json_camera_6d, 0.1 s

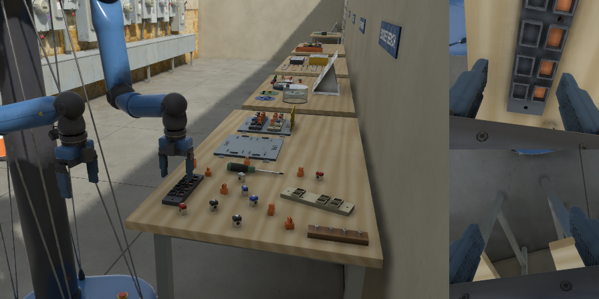R -395 99 1074, 0 94 34, 40 -31 86, 94. L -150 78 1238, -1 94 34, 95 11 -28, 76. Base. Camera 564, 0 -94 -34
{"right": {"position": [-0.395, 0.099, 1.074], "rotation": [-0.917, -0.141, 0.373, 0.399, -0.314, 0.861], "gripper": 0.094}, "left": {"position": [-0.150, 0.078, 1.238], "rotation": [0.302, -0.324, 0.897, 0.953, 0.110, -0.281], "gripper": 0.076}, "base": [0.000, 0.000, 0.000]}

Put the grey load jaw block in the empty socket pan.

{"right": {"position": [-0.395, 0.099, 1.074], "rotation": [-0.917, -0.141, 0.373, 0.399, -0.314, 0.862], "gripper": 0.094}, "left": {"position": [-0.135, 0.077, 1.250], "rotation": [0.292, -0.330, 0.898, 0.956, 0.103, -0.273], "gripper": 0.076}, "base": [0.000, 0.000, 0.000]}
